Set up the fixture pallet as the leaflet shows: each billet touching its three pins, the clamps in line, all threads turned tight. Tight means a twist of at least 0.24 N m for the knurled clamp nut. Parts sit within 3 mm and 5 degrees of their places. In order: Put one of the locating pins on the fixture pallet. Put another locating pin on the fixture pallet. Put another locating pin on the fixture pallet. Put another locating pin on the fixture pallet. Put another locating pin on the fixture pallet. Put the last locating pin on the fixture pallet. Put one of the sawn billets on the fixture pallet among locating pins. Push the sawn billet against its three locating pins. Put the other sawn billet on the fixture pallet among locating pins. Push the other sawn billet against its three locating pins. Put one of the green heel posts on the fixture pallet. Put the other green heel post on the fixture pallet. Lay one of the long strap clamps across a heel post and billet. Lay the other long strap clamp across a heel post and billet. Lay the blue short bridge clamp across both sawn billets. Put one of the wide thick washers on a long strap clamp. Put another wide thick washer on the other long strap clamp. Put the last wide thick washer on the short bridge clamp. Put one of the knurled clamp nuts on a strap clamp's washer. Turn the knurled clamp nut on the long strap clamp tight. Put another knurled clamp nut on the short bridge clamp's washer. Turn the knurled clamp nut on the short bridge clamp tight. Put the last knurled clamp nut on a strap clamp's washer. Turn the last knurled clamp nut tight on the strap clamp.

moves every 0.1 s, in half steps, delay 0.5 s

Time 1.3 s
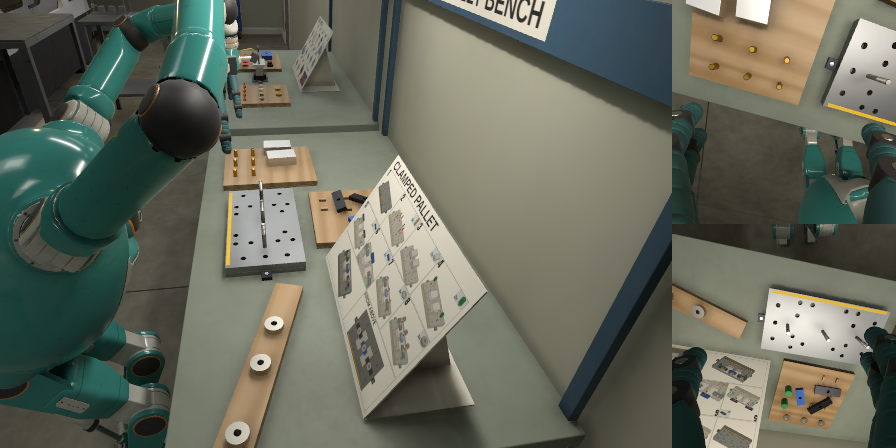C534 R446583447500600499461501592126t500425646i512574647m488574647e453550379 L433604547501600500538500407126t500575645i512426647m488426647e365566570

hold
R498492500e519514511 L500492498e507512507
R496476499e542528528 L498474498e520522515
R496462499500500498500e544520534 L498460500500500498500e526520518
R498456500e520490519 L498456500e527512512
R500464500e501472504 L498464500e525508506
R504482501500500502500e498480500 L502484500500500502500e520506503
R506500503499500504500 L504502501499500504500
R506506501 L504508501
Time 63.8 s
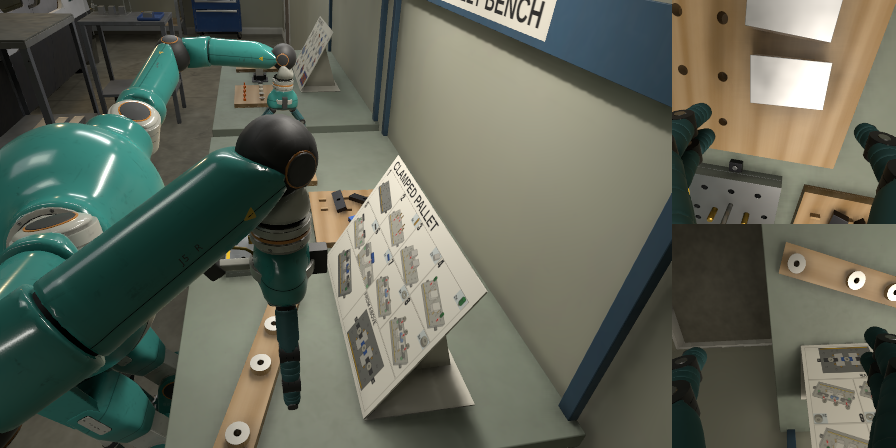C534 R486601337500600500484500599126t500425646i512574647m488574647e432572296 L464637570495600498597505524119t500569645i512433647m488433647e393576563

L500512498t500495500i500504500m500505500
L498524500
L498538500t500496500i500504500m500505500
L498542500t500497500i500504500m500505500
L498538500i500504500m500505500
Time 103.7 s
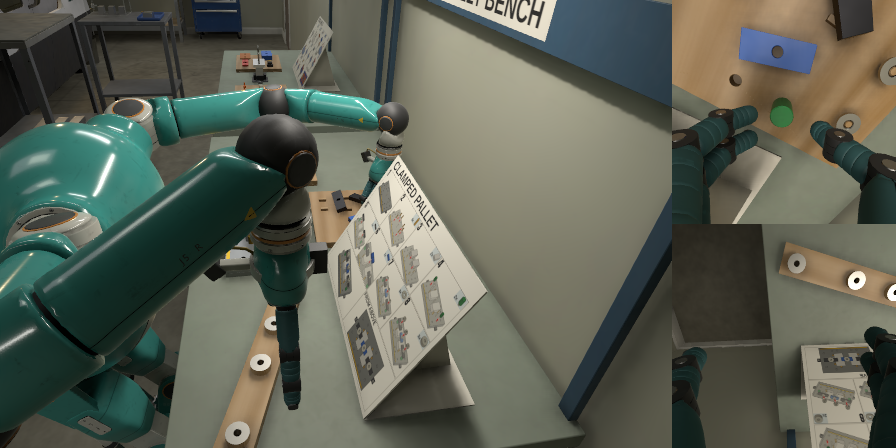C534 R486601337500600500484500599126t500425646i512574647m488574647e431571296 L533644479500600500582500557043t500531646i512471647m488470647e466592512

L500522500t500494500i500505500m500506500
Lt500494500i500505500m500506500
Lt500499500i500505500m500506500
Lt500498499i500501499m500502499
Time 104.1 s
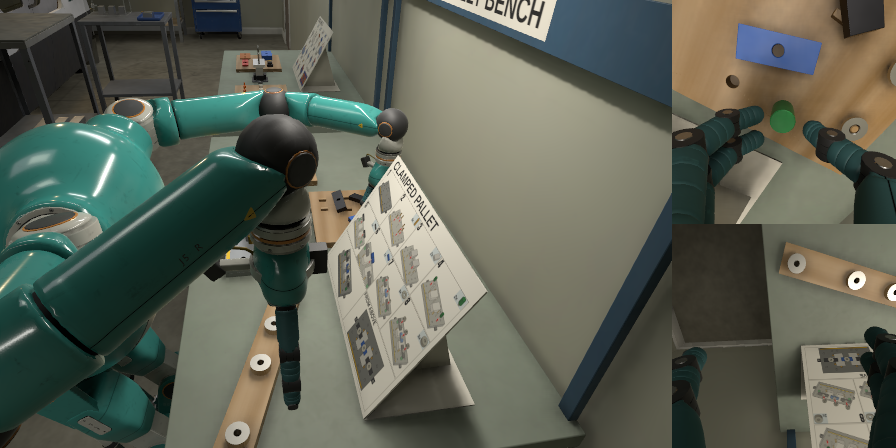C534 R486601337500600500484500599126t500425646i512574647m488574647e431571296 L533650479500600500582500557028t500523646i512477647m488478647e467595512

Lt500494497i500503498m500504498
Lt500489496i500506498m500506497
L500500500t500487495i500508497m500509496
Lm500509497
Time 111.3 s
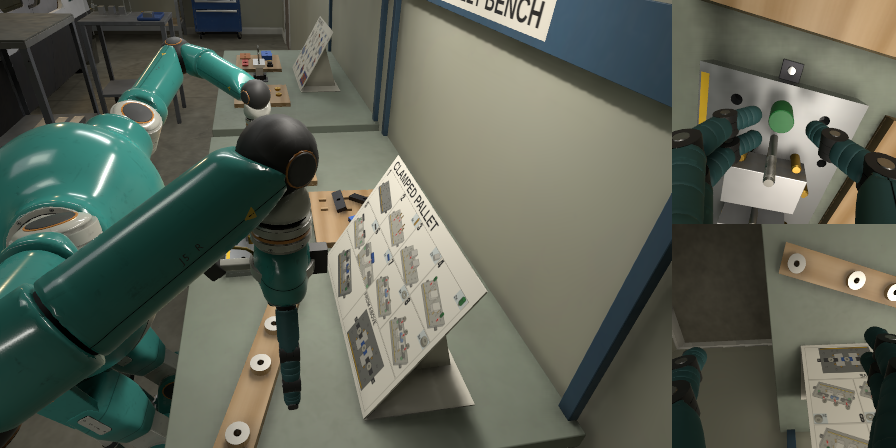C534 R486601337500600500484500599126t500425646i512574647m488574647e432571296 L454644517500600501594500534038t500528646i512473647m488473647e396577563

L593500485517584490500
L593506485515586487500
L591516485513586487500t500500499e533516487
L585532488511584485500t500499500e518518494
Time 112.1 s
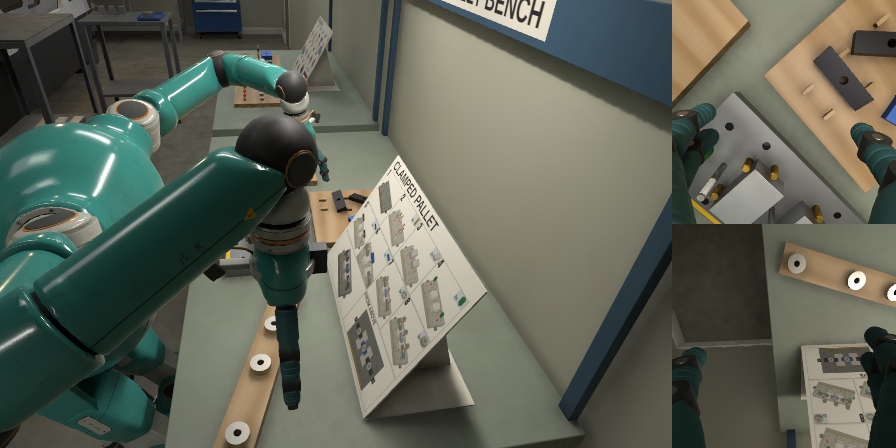C534 R486601337500600499484501599126t500425646i512574647m488574647e432571296 L489635511518597517569500427113t500566645i512436647m488436647e429585555

L500512500
hold
L500502500498500500500
hold
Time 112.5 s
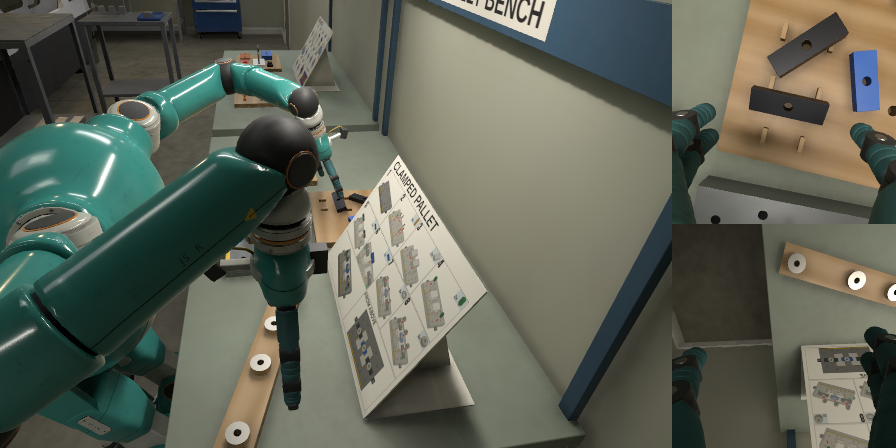C534 R486601337500600500484500599126t500425646i512574647m488574647e432571296 L503645509535593507521500402112t500565645i512436647m488436647e428590556

hold
L502508500498500502500t500496500i500503500m500504500
L506518501498500504500t500495500i500504500m500505500
L510528503498500504500i500504500m500505500
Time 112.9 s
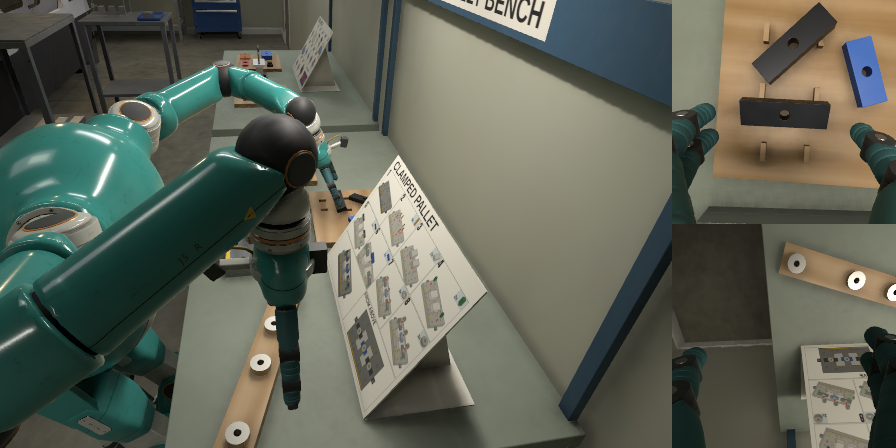C534 R486601337500600500484500599126t500425646i512574647m488574647e431571296 L504647509538592505514500401112t500565645i512436647m488436647e427590557

L512532503t500497500i500504500m500505500
L510530501500500502500i500504500m500505500
L506522501t500498500i500504500m500505500
L504512500t500498500i500504500m500505500
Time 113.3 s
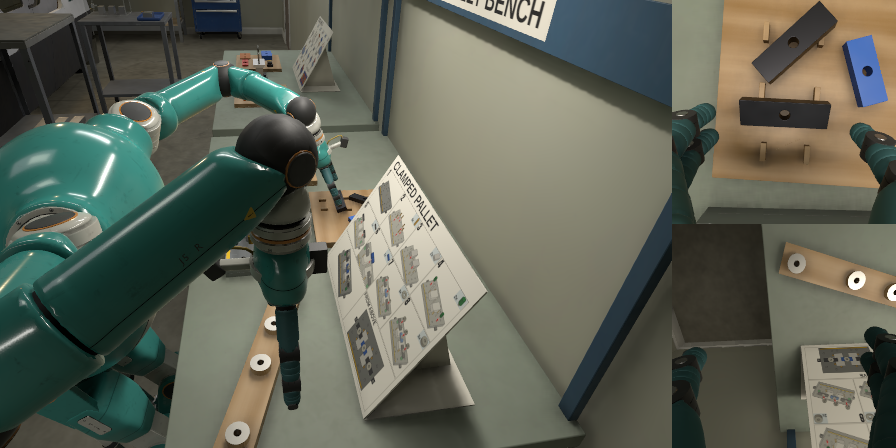C534 R485601337500600500484500599126t500425646i512574647m488574647e431571296 L504649509536593504514499401108t500563646i512438647m488438647e428591556

Lt500497500i500505500m500506500
Lt500497500i500505500
Lt500496500i500505500m500507501
Lt500496500i500505500m500507501
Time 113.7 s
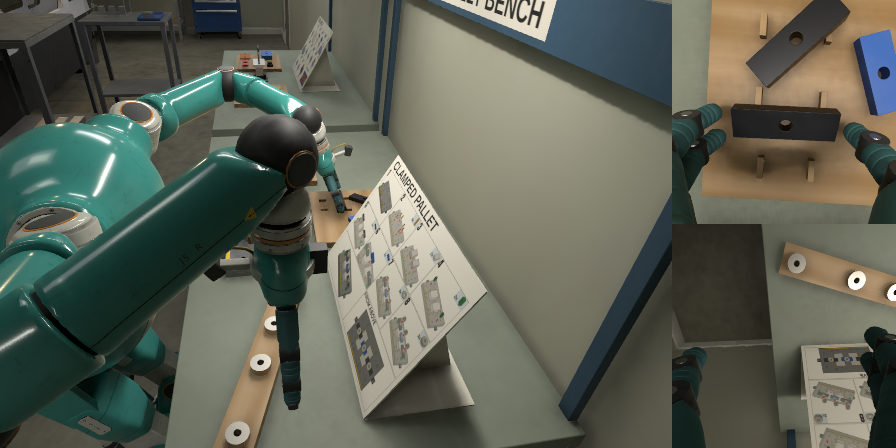C534 R486601337500600500484500599126t500425646i512574647m488574647e431571296 L506655510534594504514499401099t500559646i512443647m488444646e430594556

Lt500501500i500501500
Lt500502500m500507501
hold
hold
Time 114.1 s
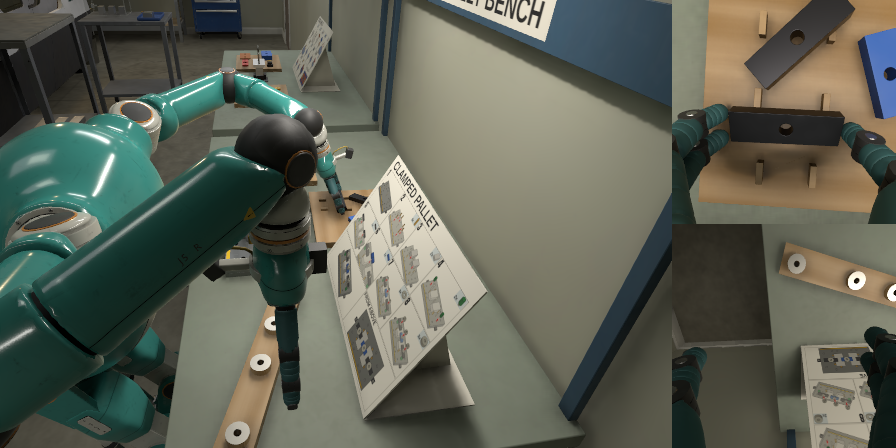C534 R485601337500600500484500599126t500425646i512574647m488574647e431571296 L506655510534594504514500401093t500556646i512447647m488445646e430594555

hold
Lt500495500i500503500m500504501
Lt500489500i500507500m500508501
Lt500484500i500511500m500513501
Li500512500m500515501
Lt500487500i500514500
L500502498i500515500
L500490498t500487500
L500474496
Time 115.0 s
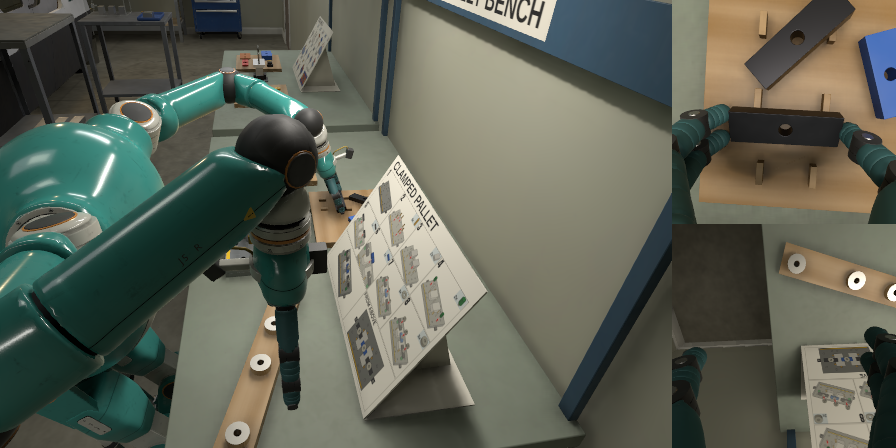C534 R485601337500600500484500599126t500425646i512574647m488574647e431571296 L507655510534594505514500401088t500553645i512448646m488447646e430594555

L497440494498500502500
L491416487497500508500
L472410464497500512500
L454422440499500514500
L438446420500500516500t500485500i500512500m500510500e528468477
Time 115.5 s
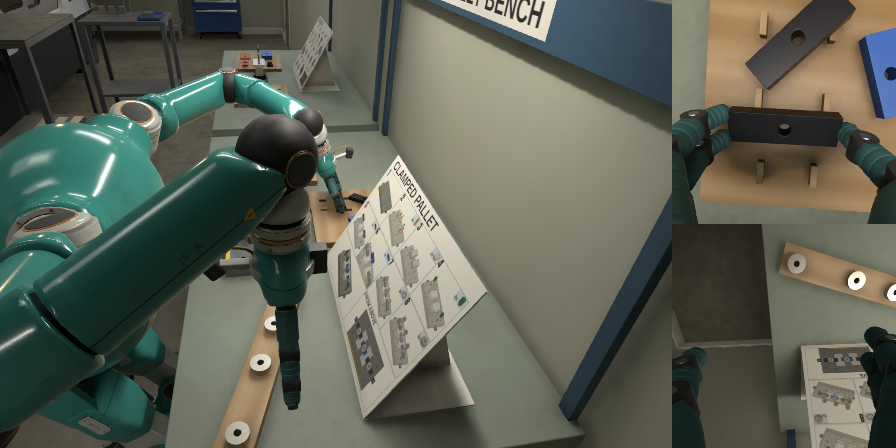C534 R486601337500600500484500599126t500425646i512574647m488574647e431571296 L506655510534594504514500401087t500553645i512449647m488449647e430594555

L429472410500500516500
L425490407500498516500
L425496407498498516500
L427498407498500516500
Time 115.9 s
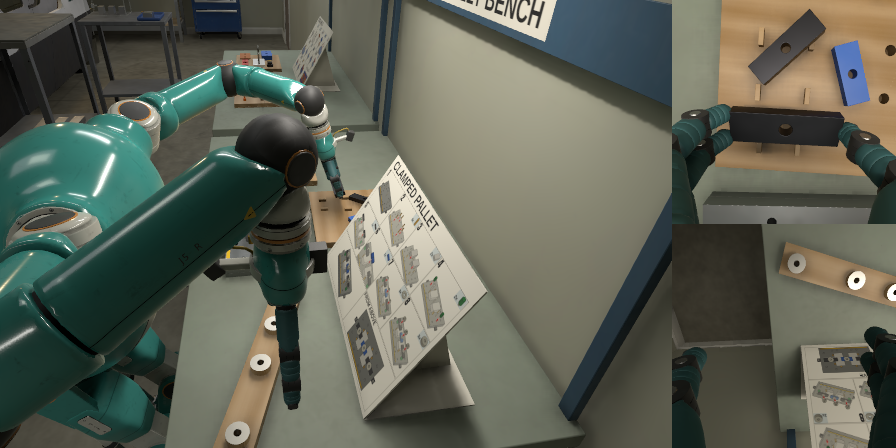C534 R486601337500600500484500599126t500425646i512574647m488574647e431571296 L504640506529596503514499401087t500554645i512450647m488450647e431588554

L425498405498500516500
L425502407500500516500
L427504411500500516500e554494439
L441510425499500514500e545496445
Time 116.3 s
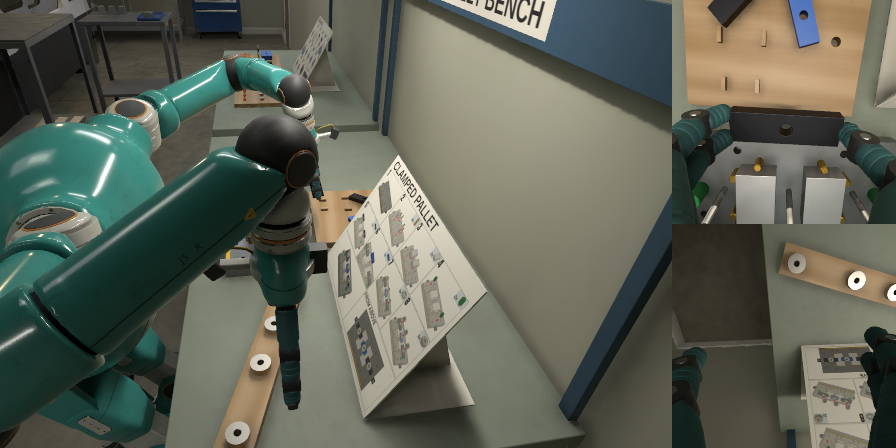C534 R486601337500600500484500599126t500425646i512574647m488574647e431571296 L489633488519598503514500401087t500554645i512450647m488450647e438584549

L456514444499500510500e532502461
L475510470
L491502491498500502500
hold
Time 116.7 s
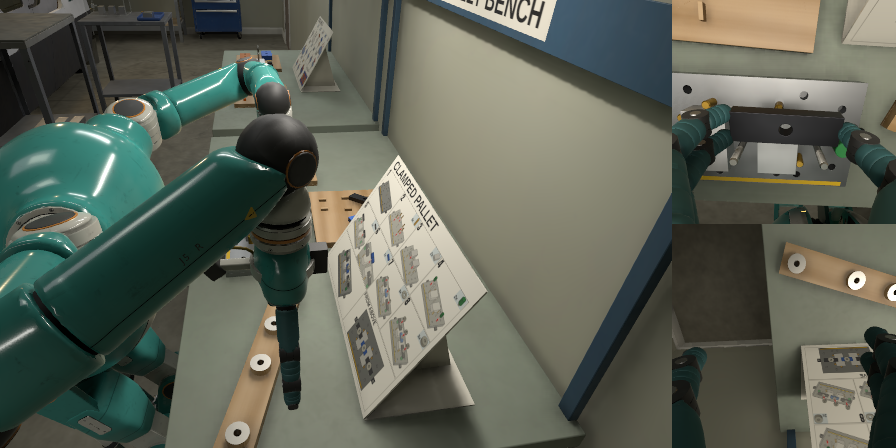C534 R486601337500600499484501599126t500425646i512574647m488574647e431571296 L472633469507600502515501401087t500554645i512450647m488450647e449583539

hold
L500500500
L500502504498500502500
L501504508
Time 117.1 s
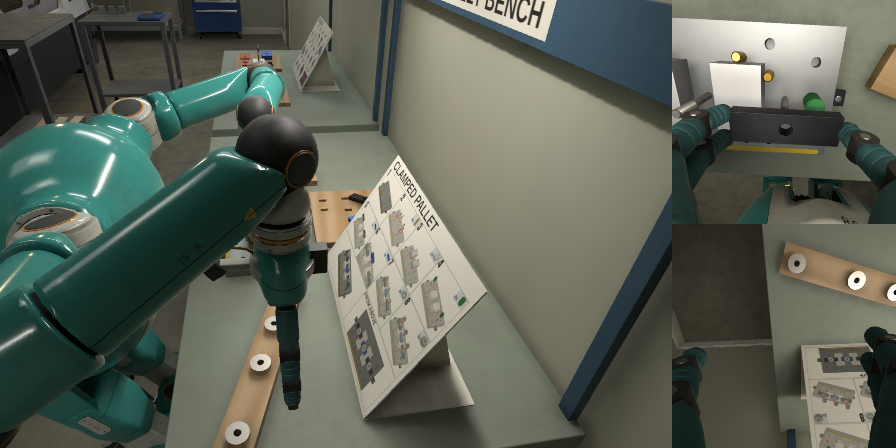C534 R486601337500600500484500599126t500425646i512574647m488574647e431571296 L462635456500600502515502401087t500554645i512450647m488450647e456583529

L503504506
L500504502
L500506500
L500510500
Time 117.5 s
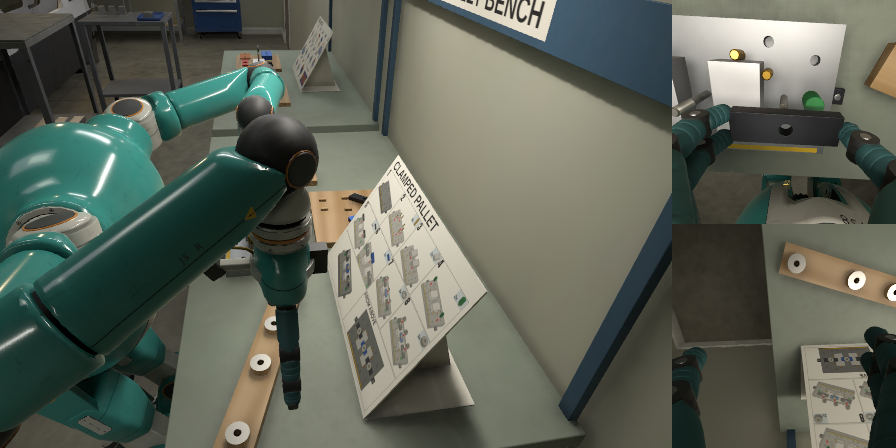C534 R486601337500600500484500599126t500425646i512574647m488574647e431571296 L462635456500600501515501401087t500554645i512450647m488450647e456584530

L500510500
L500510500
L500498500
hold
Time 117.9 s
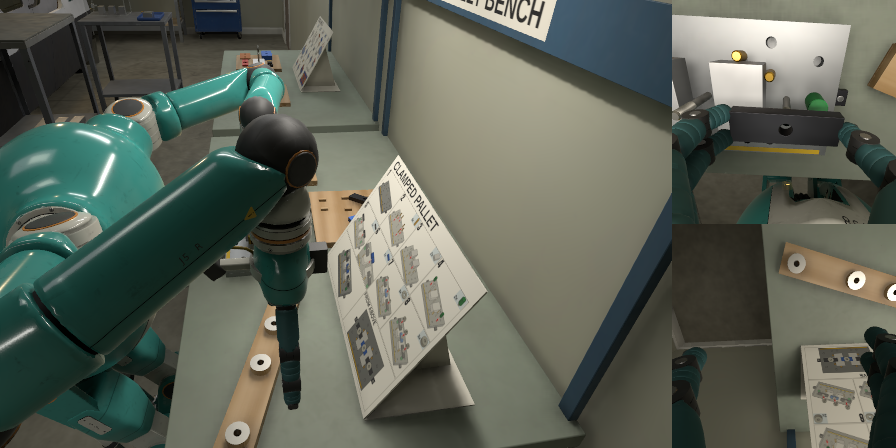C534 R486601337500600500484500599126t500425646i512574647m488574647e431571296 L462636457499600501515501401087t500554645i512450647m488450647e455585531

hold
hold
hold
hold
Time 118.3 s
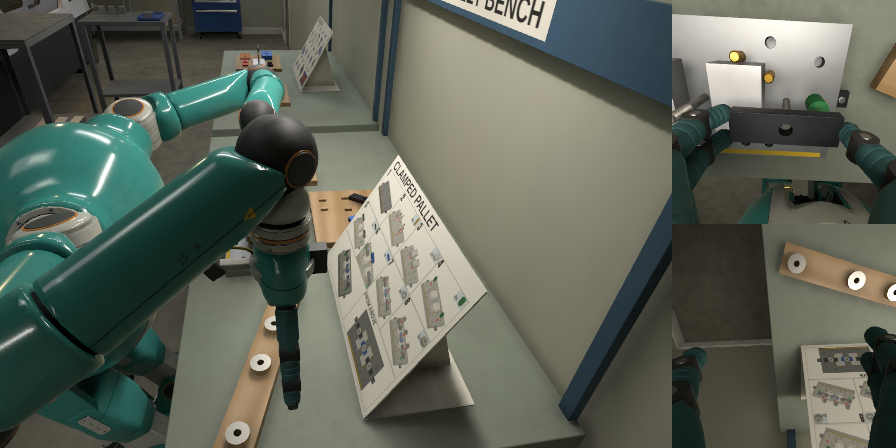C534 R485601337500600500484500599126t500425646i512574647m488574647e431571296 L462638457499600501515501401087t500554645i512450647m488449646e456585531

L500492498
L500484498
L500486500
hold
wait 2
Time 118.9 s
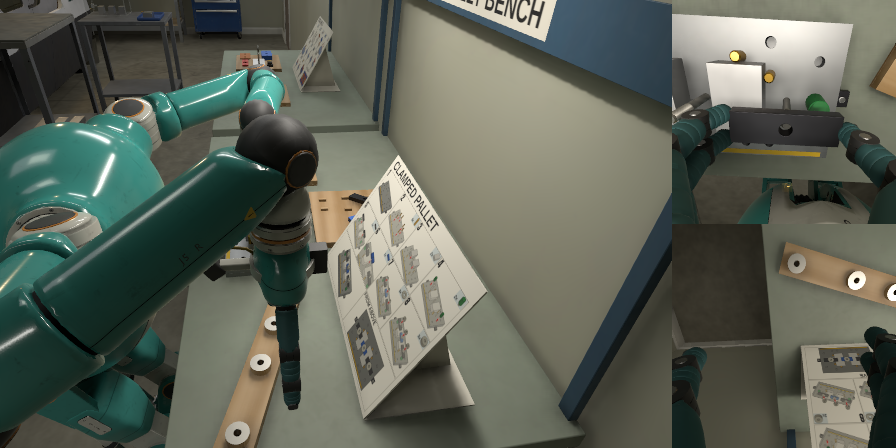C534 R486601337500600500484500599126t500425646i512574647m488574647e431571296 L462637457499600501515501401087t500553645i512450647m488449647e456585531

L498502498500500496500
L496504498501500488500
L496508500501500486500
L498508500
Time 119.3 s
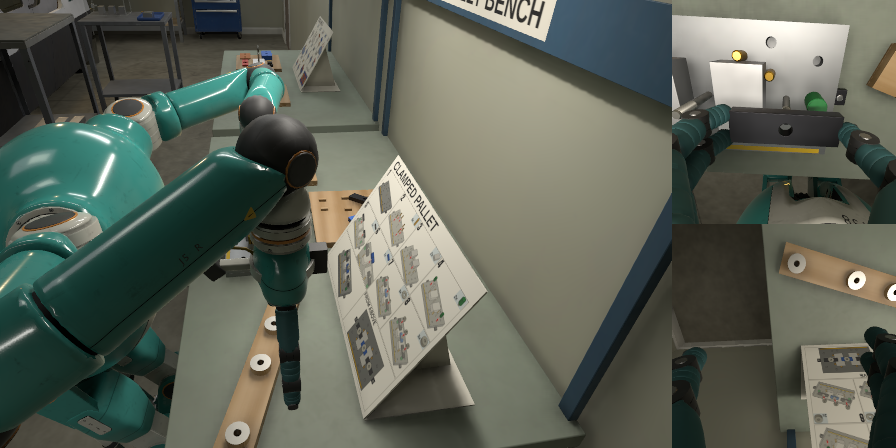C534 R486601337500600500484500599126t500425646i512574647m488574647e431571296 L462636457499600501515501401087t500553645i512450647m488449647e456584531

L500510500
L500510500
L500510500
L500510500
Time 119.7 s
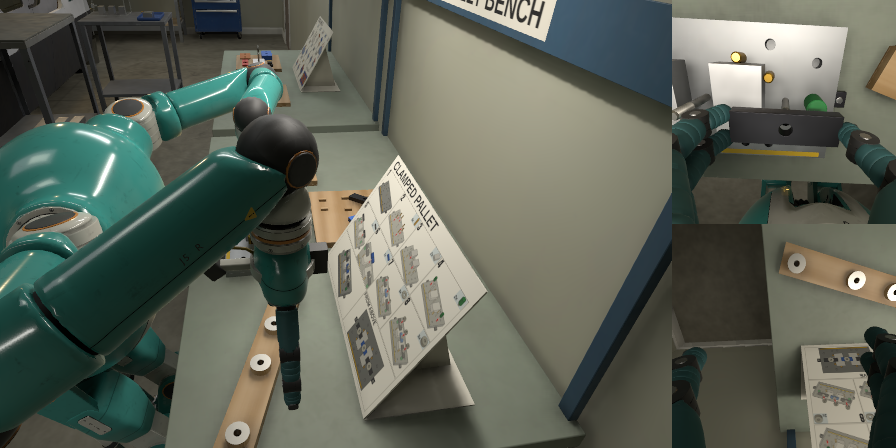C534 R486601337500600500484500599126t500425646i512574647m488574647e431571296 L462636457504600501515500401087t500553645i512450647m488449647e456584531

L500510500
L500510500
L500510498
L500510498
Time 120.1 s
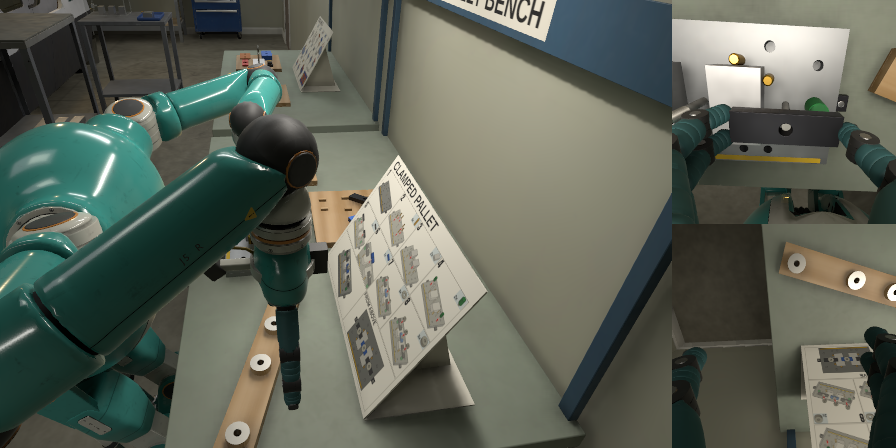C534 R486601337500600500484500599126t500425646i512574647m488574647e431571296 L462639457506600501515500401087t500553645i512450647m488449647e455585531

L500510500
L500510502
L500510500
L500510500
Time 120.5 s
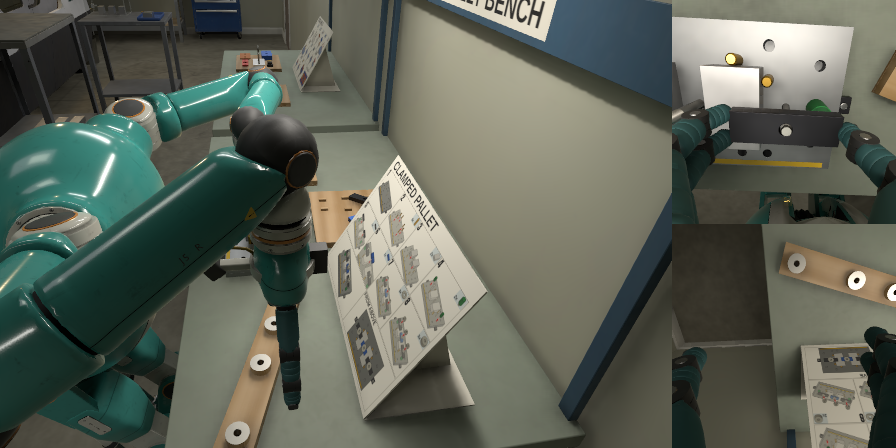C534 R486601337500600500484500599126t500425646i512574647m488574647e431571296 L462641457506600501515500401087t500553645i512450647m488449647e456586531

L500510500
L500510500
L500508500
hold
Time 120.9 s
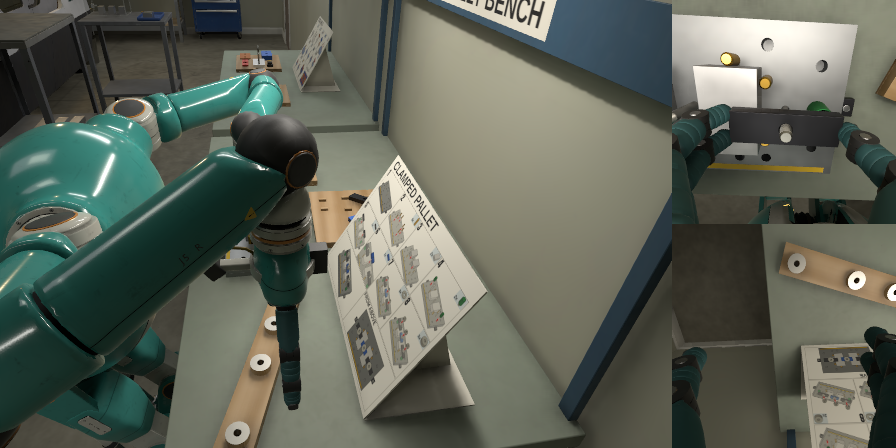C534 R486601337500600500484500599126t500425646i512574647m488574647e431571296 L462644457506600501515500401087t500553645i512450647m488449647e456588531

hold
L500500500t500489500i500510500m500507500
Lt500496500i500503500m500502500
Lt500501500i500499500m500499500
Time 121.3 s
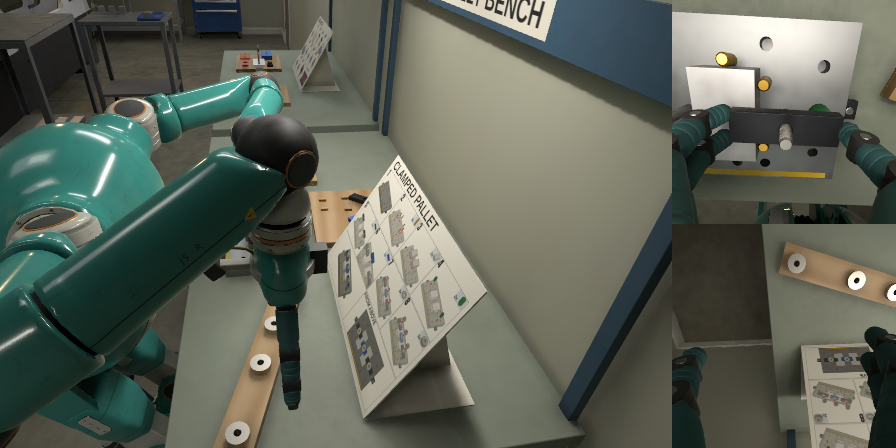C534 R486601337500600500484500599126t500425646i512574647m488574647e431571296 L462646457506600501515500401087t500553645i512450647m488449647e456590531

Lt500502500i500498500m500498500
Lt500503500i500497500m500497500
Li500497500m500497500
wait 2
Lt500499500
L500496500
L500488500
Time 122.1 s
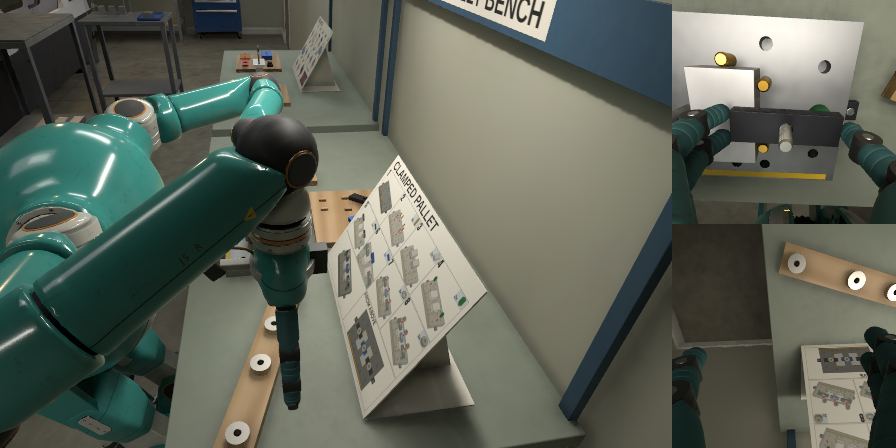C534 R486601337500600500484500599126t500425646i512574647m488574647e431571296 L462646457506600501515500401093t500557645i512447647m488447646e456590531

L500476500
L500468500
L500476500
hold
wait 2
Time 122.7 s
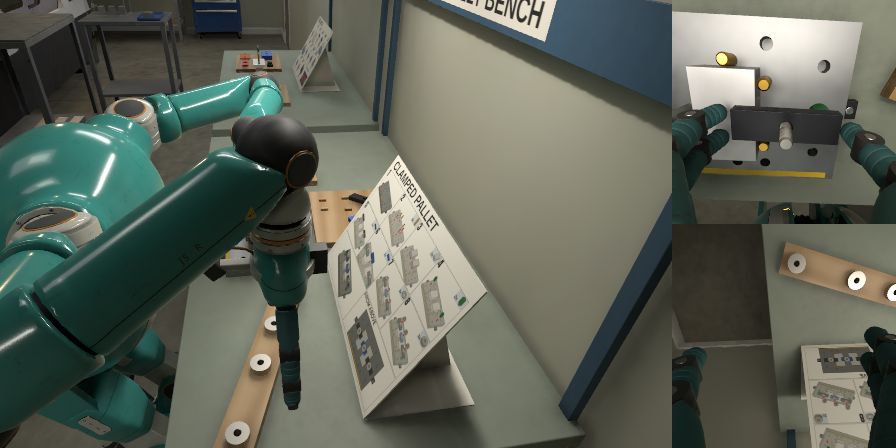C534 R486601337500600500484500599126t500425646i512574647m488574647e431571296 L462645457506600501515500401094t500557645i512446647m488445646e456589531

L511480509500486500500t500491500i500508500m500509500
L528462523500470502500t500487500i500512500m500512500
L557466547502444504500i500512500m500512500e476474524
L583484568503420506500t500494500i500512500m500512500
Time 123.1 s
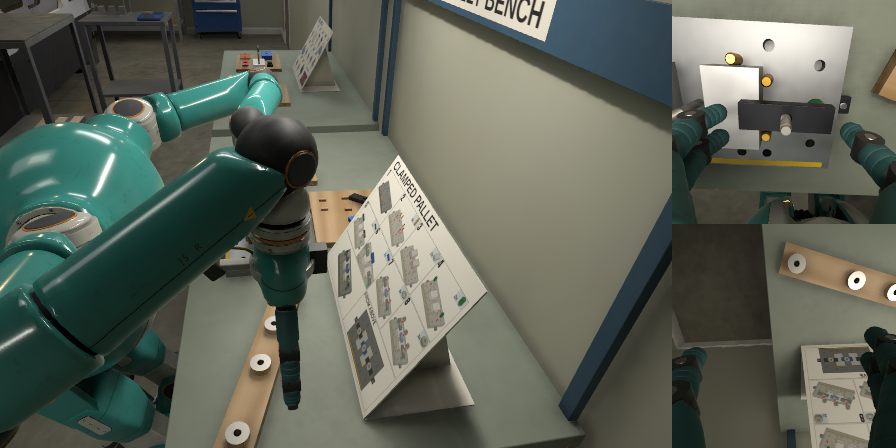C534 R486601337500600500484500599126t500425646i512574647m488574647e431571296 L462641457506600501515500401094t500557645i512446647m488445646e456587531

L594494579501410506500t500496500i500511500m500511500
L596500581501410506500t500496500i500505500m500505500
L596500579500410504500t500493500i500505500m500504500
L596500579498410504500t500495500
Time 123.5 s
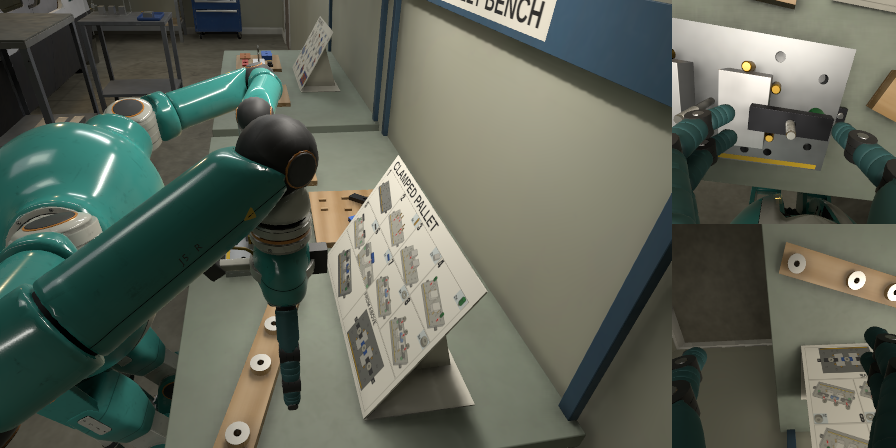C534 R485601337500600500484500599126t500425646i512574647m488574647e431571296 L468635462504600503537501407073t500546645i512456647m488456646e453583534

L594502581498410502500t500495500
L594502581498408502500t500499500
L594504579496408502500t500495499i500505499m500505499
L594508579496410500500t500498500i500502500m500501500e516504482
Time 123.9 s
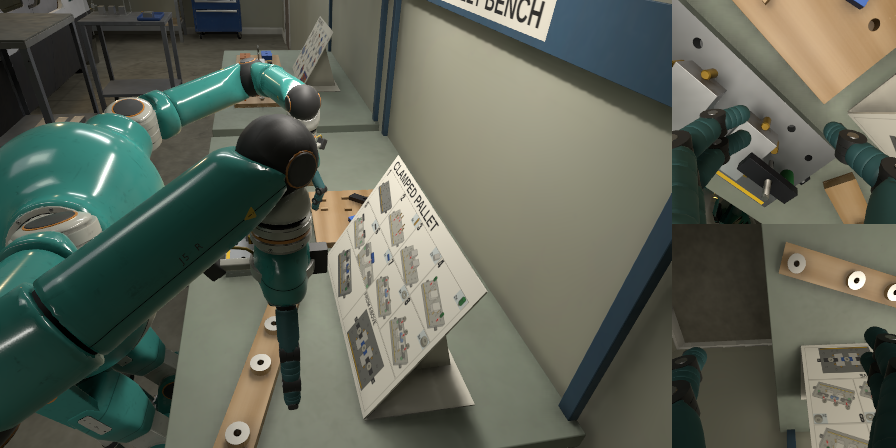C534 R486601337500600500484500599126t500425646i512574647m488574647e431571296 L486634477498600503582504443060t500541645i512464647m488464647e449583538

L590524578496410498500t500493499i500504499m500505499e518508480
L583540568496412498500t500500501i500498500m500499500
L557556547498428498500
L530562523500448498500m500497501
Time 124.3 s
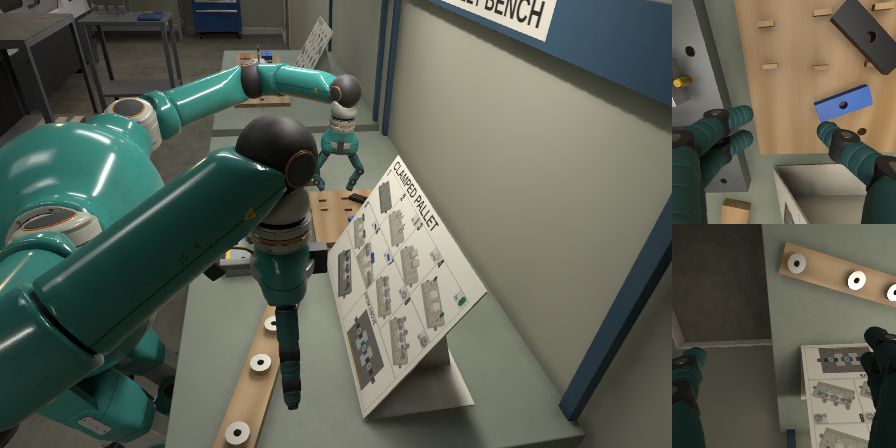C534 R486601337500600500484500599126t500425646i512574647m488574647e431571296 L509634496494600496599507515051t500536645i512468647m488467646e450585538

L511540507500472496500t500501500
L502514500
hold
L502500498500500500500
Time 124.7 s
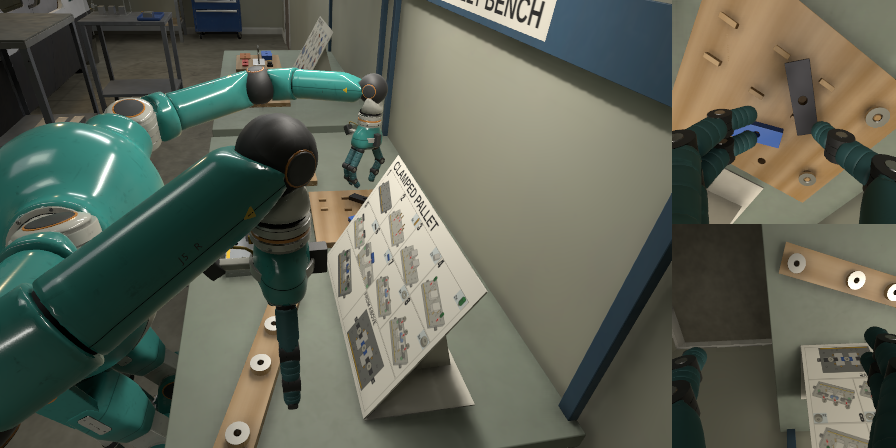C534 R486601337500600500484500599126t500425646i512574647m488574647e431571296 L525640509497599489575509566046t500533645i512469646m488469646e454587534

hold
L500500500
L498500500502500498500t500496500i500504501m500504500
L496504498508500495500t500495500m500505500
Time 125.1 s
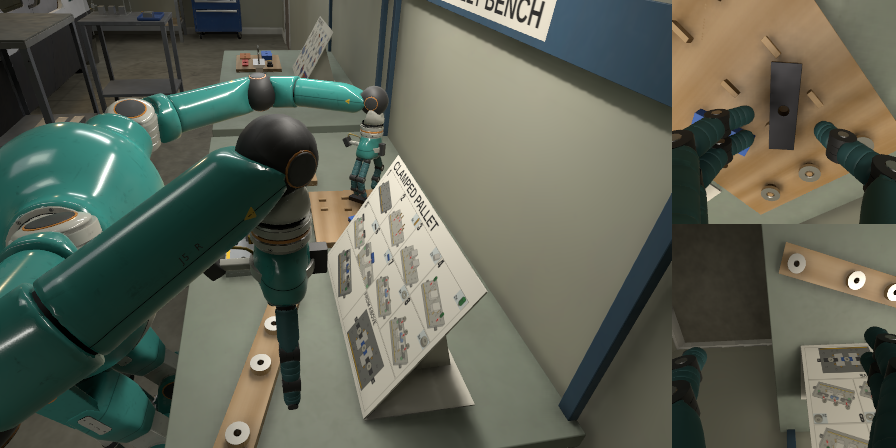C534 R485601337500600500484500599126t500425646i512574647m488574647e431571296 L527647511500599489562509578050t500534646i512468646m488467647e454591534

L492508497513500493500t500495500i500505500m500505500
L492512497513500491500t500495500i500506500m500505500
L494518499511500491500t500495500i500506500m500505500
L498524498508500495500t500495500i500505500m500505500
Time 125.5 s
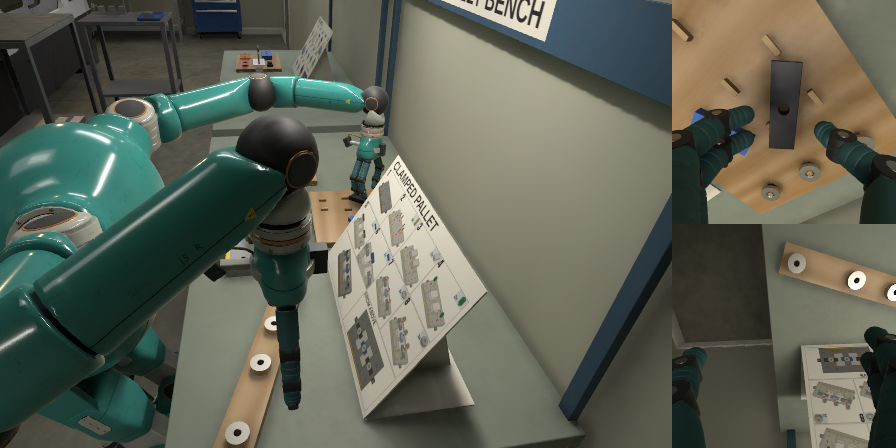C534 R486601337500600500484500599126t500425646i512574647m488574647e431571296 L527647511500599489562509578050t500534646i512468646m488467647e454592534

L500526498t500495500i500506500m500505500
L502524500t500495500i500506500m500505500
L502518500t500495500i500506500m500505500
L500510500t500499500i500501500m500505500
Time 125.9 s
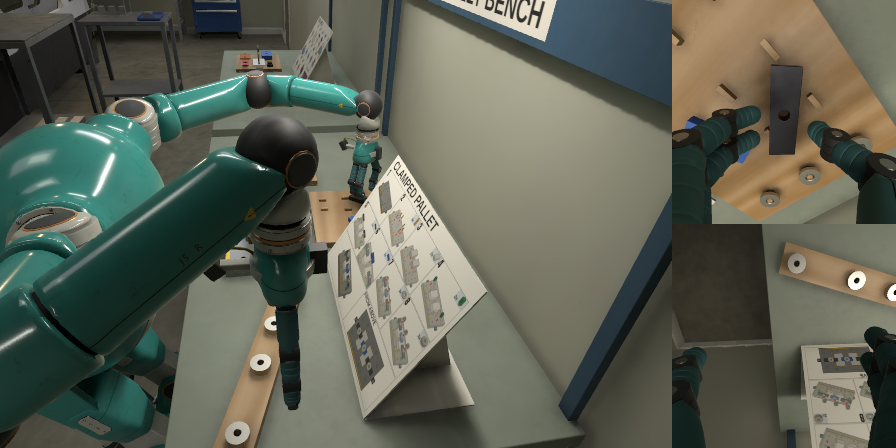C534 R486601337500600500484500599126t500425646i512574647m488574647e431571296 L526649511506600497562498579037t500528646i512474647m488473647e452591537

Lt500497499i500503499m500502499
Lt500492497i500507497m500505498
Lt500486495i500510496m500508497
Lt500485495i500511496m500509497
